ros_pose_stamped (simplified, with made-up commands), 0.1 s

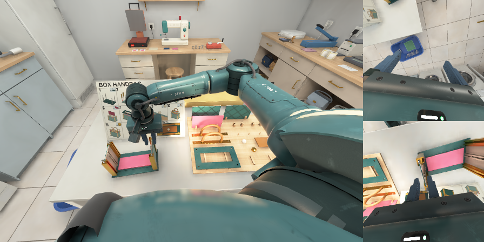R 421 -79 156, 0 0 -100, 36 93 0, 20. L 475 377 426, 0 0 -100, -61 79 0, 110. Base. Head -29 46. Camera 100 -39 580, 61 -34 -72, -49 -87 0
right_pose: {position: {x: 0.4211, y: -0.0794, z: 0.1563}, orientation: {x: -0.185, y: -0.983, z: 0.001, w: 0.000}}
right_gripper: {position: 0.0201}
left_pose: {position: {x: 0.4753, y: 0.3772, z: 0.4256}, orientation: {x: -0.324, y: 0.946, z: -0.002, w: 0.001}}
left_gripper: {position: 0.1100}
base: {forward: 0.0000, left: 0.0000, turn_left: 0.000}
head: {pan: -0.510, tilt: 0.801}

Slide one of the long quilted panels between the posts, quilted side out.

right_pose: {position: {x: 0.4256, y: -0.0937, z: 0.1733}, orientation: {x: -0.279, y: -0.960, z: 0.001, w: 0.003}}
right_gripper: {position: 0.0223}
left_pose: {position: {x: 0.4757, y: 0.3770, z: 0.4258}, orientation: {x: -0.324, y: 0.946, z: -0.002, w: 0.001}}
head: {pan: -0.508, tilt: 0.801}
